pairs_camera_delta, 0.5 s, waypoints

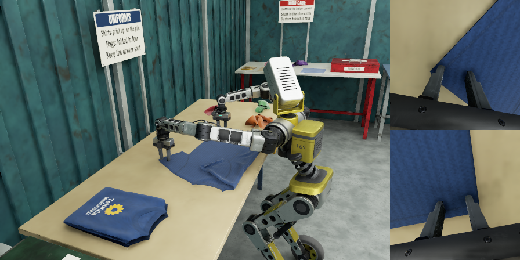R 180 -3 2095, 5 93 37, -88 -13 45, 36. L -167 157 1744, 5 93 37, 88 14 -45, 36. Base. Camera 1620, -5 -93 -37

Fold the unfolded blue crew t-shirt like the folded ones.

R: position x=+2 y=+5 z=+1 grip=-12 | L: position x=+2 y=+5 z=+1 rotation rx=-0.2 ry=+0.1 rz=-0.2 grip=-9 | base forward=+0 left=+0 turn_left=+0.0
